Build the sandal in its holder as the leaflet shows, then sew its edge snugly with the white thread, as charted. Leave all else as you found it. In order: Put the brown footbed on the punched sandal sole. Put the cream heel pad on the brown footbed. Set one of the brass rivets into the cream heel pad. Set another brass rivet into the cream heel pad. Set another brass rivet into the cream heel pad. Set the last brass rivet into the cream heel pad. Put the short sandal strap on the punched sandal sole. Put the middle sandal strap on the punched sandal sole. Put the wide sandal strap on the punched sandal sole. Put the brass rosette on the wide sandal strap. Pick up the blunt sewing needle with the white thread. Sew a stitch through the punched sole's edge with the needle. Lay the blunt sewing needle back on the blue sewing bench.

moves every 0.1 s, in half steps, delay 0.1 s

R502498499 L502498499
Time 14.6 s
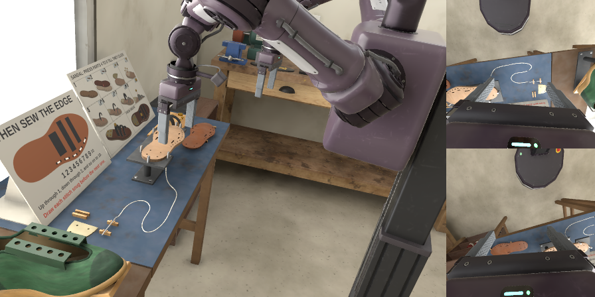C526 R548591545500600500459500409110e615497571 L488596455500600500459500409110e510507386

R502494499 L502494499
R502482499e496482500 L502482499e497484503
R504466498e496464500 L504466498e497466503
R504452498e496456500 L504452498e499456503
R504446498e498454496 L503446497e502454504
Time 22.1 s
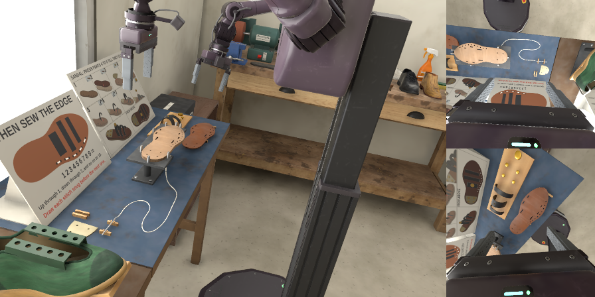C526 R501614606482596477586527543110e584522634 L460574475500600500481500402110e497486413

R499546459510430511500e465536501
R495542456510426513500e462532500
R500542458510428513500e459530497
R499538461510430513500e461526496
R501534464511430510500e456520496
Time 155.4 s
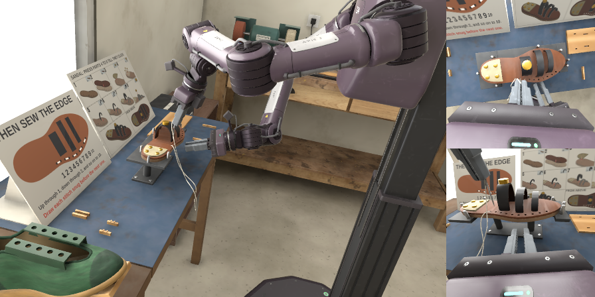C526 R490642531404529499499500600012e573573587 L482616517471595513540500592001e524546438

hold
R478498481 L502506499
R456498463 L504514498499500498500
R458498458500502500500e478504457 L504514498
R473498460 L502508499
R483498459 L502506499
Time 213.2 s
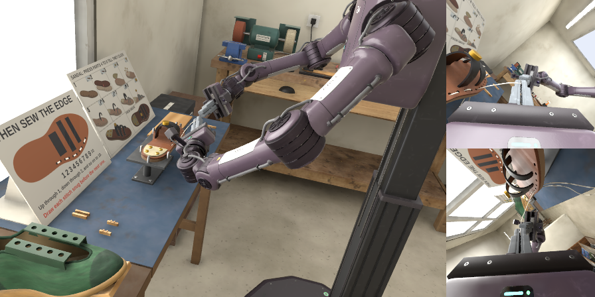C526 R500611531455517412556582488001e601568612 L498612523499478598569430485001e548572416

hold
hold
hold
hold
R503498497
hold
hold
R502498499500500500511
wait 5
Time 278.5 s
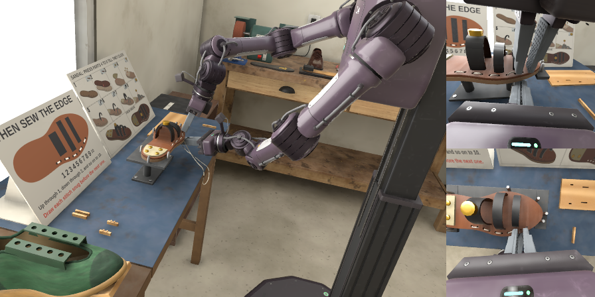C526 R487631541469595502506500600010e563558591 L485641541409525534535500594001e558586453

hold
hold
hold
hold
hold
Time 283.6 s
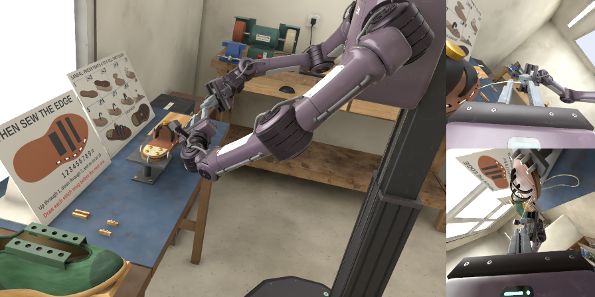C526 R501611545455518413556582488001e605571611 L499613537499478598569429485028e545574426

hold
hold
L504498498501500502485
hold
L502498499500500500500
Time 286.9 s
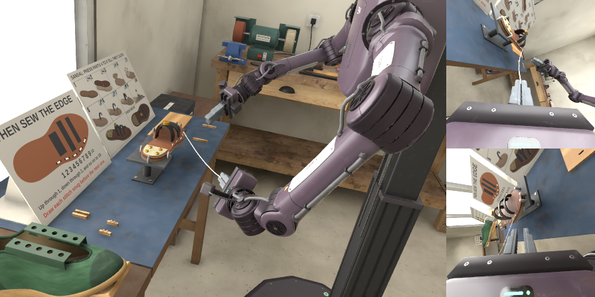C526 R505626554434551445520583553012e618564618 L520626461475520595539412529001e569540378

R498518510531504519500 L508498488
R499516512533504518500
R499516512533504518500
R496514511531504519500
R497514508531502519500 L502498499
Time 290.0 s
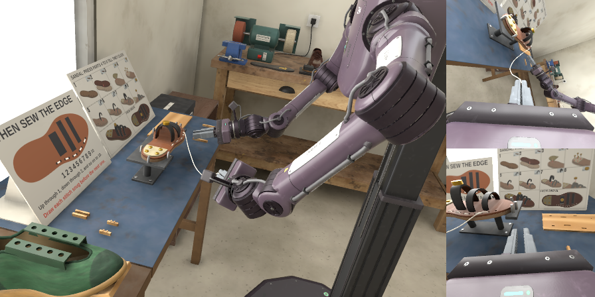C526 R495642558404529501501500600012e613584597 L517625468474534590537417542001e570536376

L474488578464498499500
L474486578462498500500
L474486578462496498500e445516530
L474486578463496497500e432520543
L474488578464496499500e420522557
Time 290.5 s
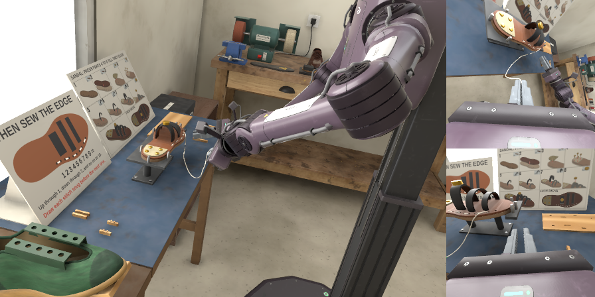C526 R495642558404529501501500600012e613584597 L510622490472563572534436569001e561538381

L474488578462496500500
L474486576462496500500
L474484576464496499500
R503498501 L475484574462496500500
L475484574462498500500
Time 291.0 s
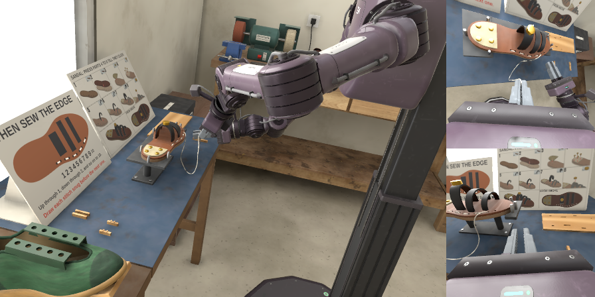C526 R495642558404529501501500600012e613584597 L502618511470584546531463587001e537543402

L475484575462496500500
L475484574462496498500
L476484573462496498500e471466675
L476490571471496498500e489454657
L473498565482498499500e505464625
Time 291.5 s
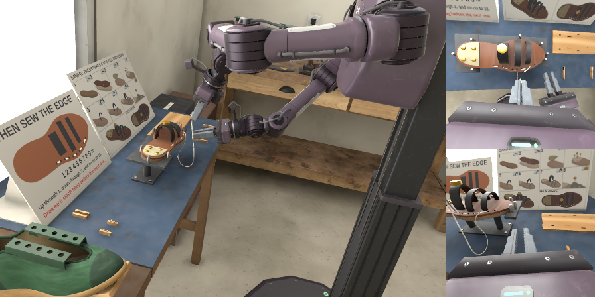C526 R495642559404529501501500600012e614584597 L494615532470594514528495596001e522538445

L469504556
L471510547
L480508529
L492504510
L500500500
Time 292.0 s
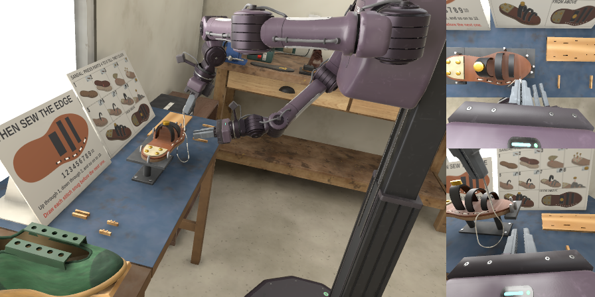C526 R495642558404529501501500600012e614584597 L487616545470595509528500596001e524533468

hold
hold
hold
hold
R500498496 L500500496
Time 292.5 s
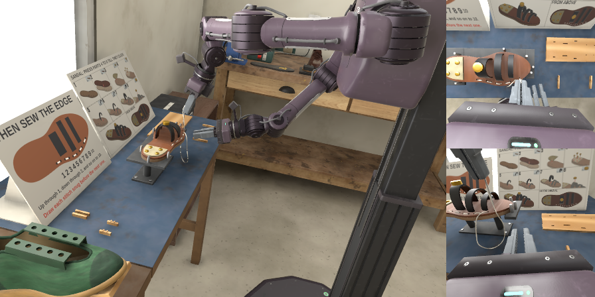C526 R495642558404529501501500600012e614584597 L487616545470595509528500596001e524534469

hold
L502498495
hold
hold
hold
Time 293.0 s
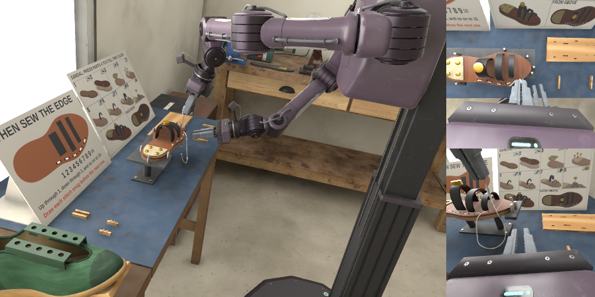C526 R495642558404529501501500600012e613584597 L487617545470595509528500596001e524534468

hold
hold
hold
hold
hold
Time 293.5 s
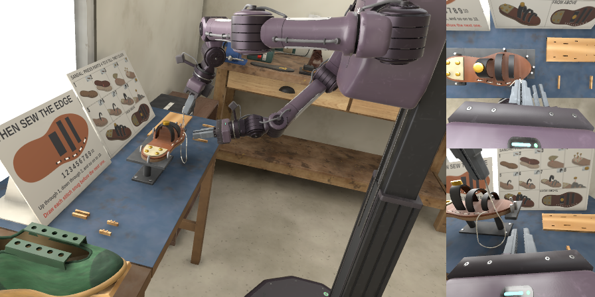C526 R495642558404529501501500600012e613584597 L487617545470595509528500596001e524534468

hold
hold
hold
hold
hold
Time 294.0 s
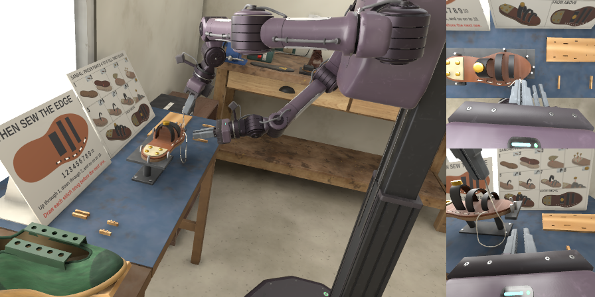C526 R495642558404529501501500600012e613584597 L487617545470595509528500596001e524534468

hold
hold
hold
hold
hold
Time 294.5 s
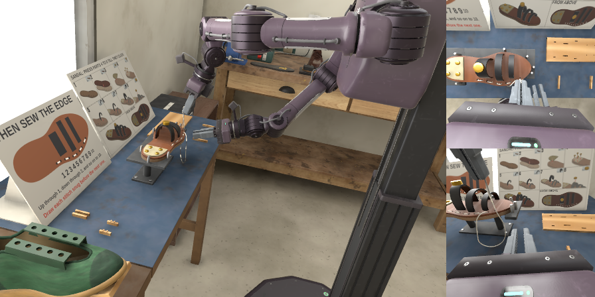C526 R495642558404529501501500600012e613584597 L487617545470595509528500596001e524534468

hold
hold
R483500492 L503506497498500501500
R465504487 L503512497497500499500
R458504484 L501510497
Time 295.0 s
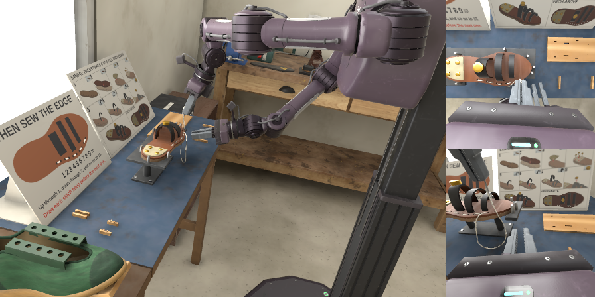C526 R492643557404529501501500600012e612585596 L487618545470595508528501596001e524534469

R460504481 L501506497
R474500472 L503508497
R489498467 L503510497
R497496464 L504510498
R498494463 L504508498
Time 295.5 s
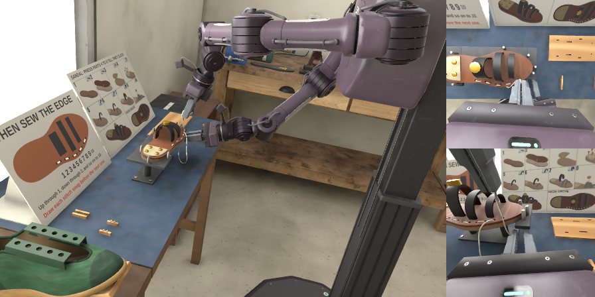C526 R484644551404529501501500600012e606587589 L487621544471595508528501596001e525535470

R503494468
R506492475500498500500 L501502497
R506492484 L501500497
R504496494500500500500
hold
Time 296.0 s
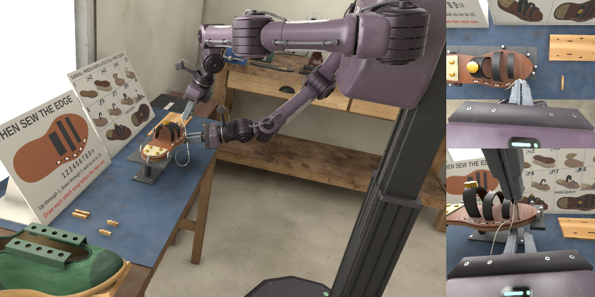C526 R485642545404529500500500600012e605589587 L487622545471595508528501596001e525536470

hold
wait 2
L503510497
L503522497
L504528498
L502528499
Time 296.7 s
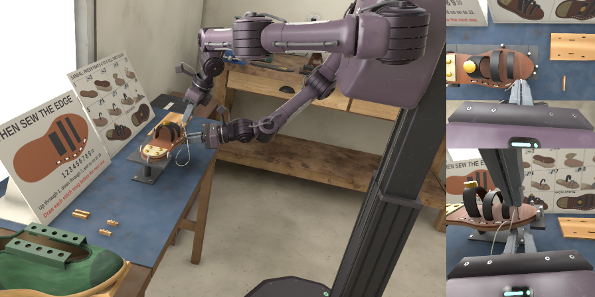C526 R485642545404529500500500600012e605589586 L487625544471595508528501596001e526537470

L503528497503502501500
L503524497
L502514495
hold
L502498499
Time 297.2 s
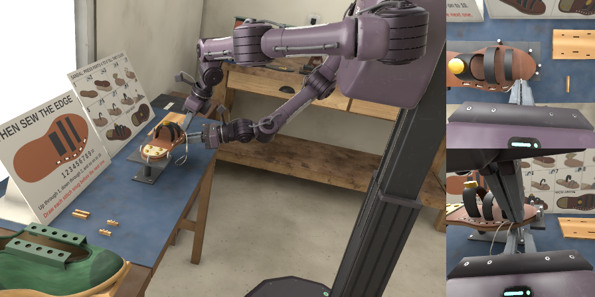C526 R485642545404529500500500600012e605589586 L487631544470595509528500596001e527541470

R502498499500500500488
hold
hold
R501498497
hold
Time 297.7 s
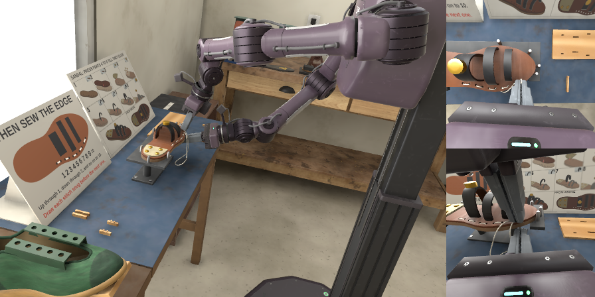C526 R485642545404529500500500600002e605589586 L487631545470595509529500596001e527541471

hold
L503498497500500500510
L503498497500500500508
hold
hold
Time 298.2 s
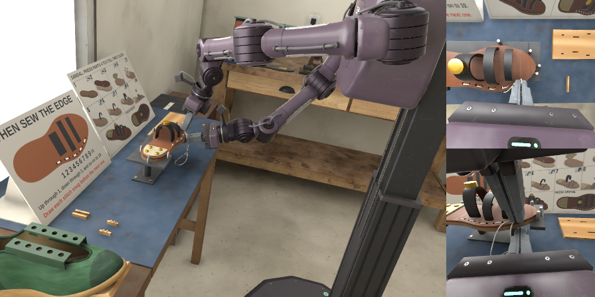C526 R485642545404529500500500600001e605589586 L487631545470595509529500596001e527541471

hold
hold
R501502497 L503494497
R501524497 L512476497502498499500
R501544497 L520458495501494497508
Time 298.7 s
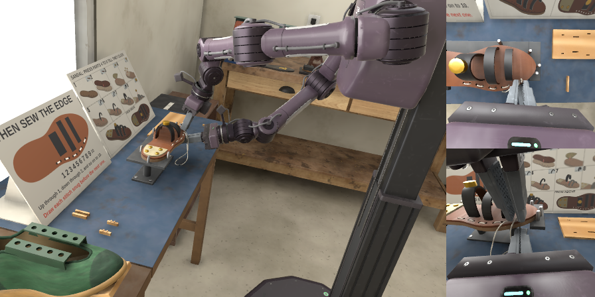C526 R485643545404529500500500600001e605589586 L487631544471595509528500596009e527541470

R503552497 L522460496504482494500
R507546497 L523470498509472491514
R530520497 L524478500511468490500
R548496495497500499500 L525484502510466489517
R542488496485500500500 L524490504510466489500
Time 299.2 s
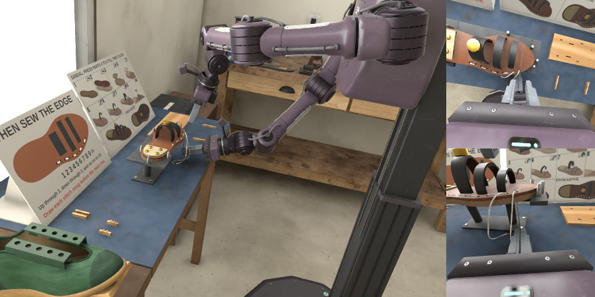C526 R488653544404529500500500600001e604591581 L493622544475596510506492599026e525539467

R524488495470502503500 L522494505510468489500
R514488496461502502500 L517500503510468489500
R513488494461502501500 L512504503510466489500
R513486494461502502500 L511506504510466489500
R513486494461500502500 L513506505511468490500
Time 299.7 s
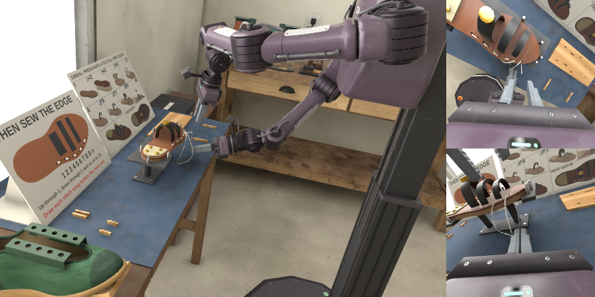C526 R494650544404527493502530595001e612590585 L498622546483598512473483595026e526542467

R514486496461500502500 L513508505511468490500
R515488495463502502500 L513510505510466489500
R513484494463502502500 L511510504510466489500
R513486494461500501500 L511510506510468489500
R512486497461502502500 L511508506511468490500
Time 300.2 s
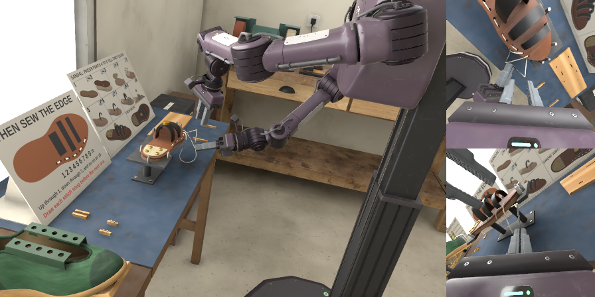C526 R498647543404522485502563578001e617590587 L500625548488598517443479580026e527547466

R514486496463502502500 L514508507511468490500
R514484496463502502500 L513510505510468489500
R514486496461502502500 L511510506510466489500
R513486494461500502500 L511510506511466490500
R514486496463500502500 L511508506511468490500
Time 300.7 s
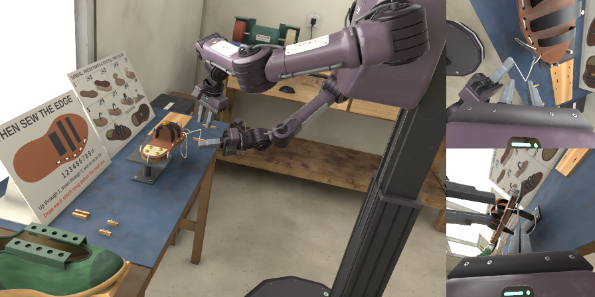C526 R501644542403513480502587549001e622590587 L503628551492597524419480555026e529553464

R514484496463502502500 L511510504510468489500
R514484496461502502500 L510508507510466489500
R514484496461502502500 L511508506511466490500
R512486497465502501500 L511508506511468490500
R507490497478500501500 L510510507513468490500
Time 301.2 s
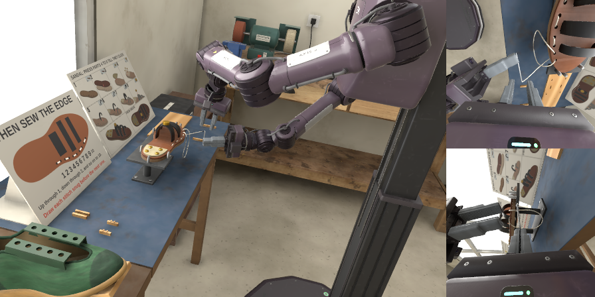C526 R504640541403504478501599515001e627590585 L506631553493595530404485525026e532559460

L509512505511470490500
L506518504506482493500
L502522504
L501526502
L498524501501500502500
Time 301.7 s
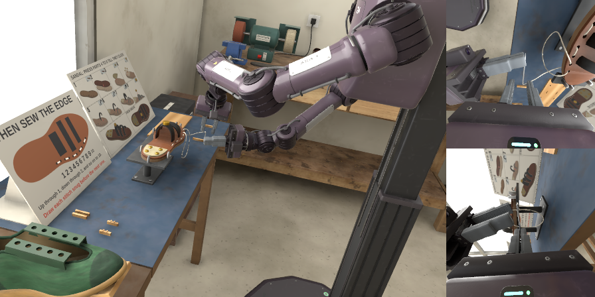C526 R505639541403503478501600509001e628590584 L507636555493594535401490507026e535564459

L499514498
L501504497
hold
L503498497500500500474
hold
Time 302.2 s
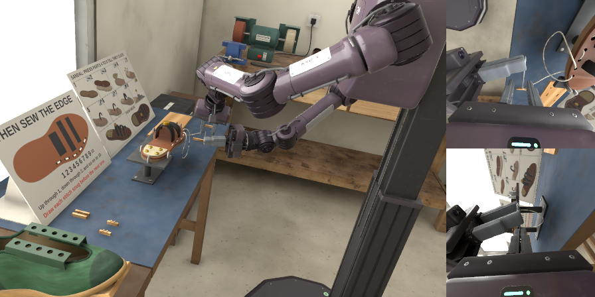C526 R505639541403503478501600509001e628590584 L507639555492593535401489507026e535565459

L501498497
hold
hold
hold
hold
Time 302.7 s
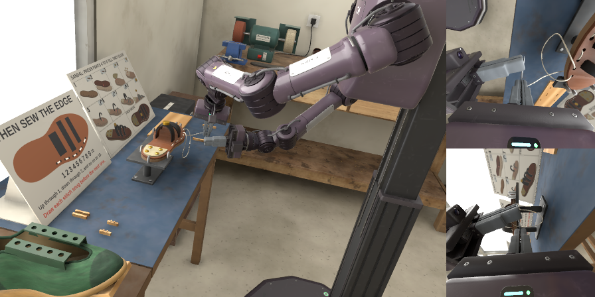C526 R505639541403503477501600509001e628590584 L506639555492593535401489507002e535565459

hold
hold
hold
R500498500500502500511
hold
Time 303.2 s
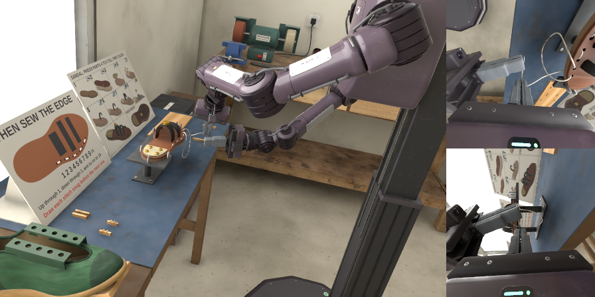C526 R505639541403503477501600509001e628590584 L506639555492593535401489507001e535565459

hold
hold
hold
R501498497
R505498497
